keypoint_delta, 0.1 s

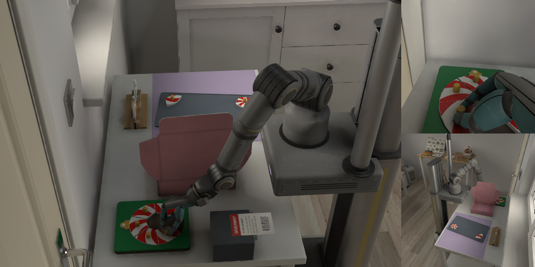R -99 1173 995, -25 81 -53, -92 -3 39, 2, tips 14 29 105, 14 50 106, 5 38 52. Base. Camera 1200, 0 64 77, 100 1 0

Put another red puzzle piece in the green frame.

R500501498494501504503501501t501510497i501490497m500500500 B500500500
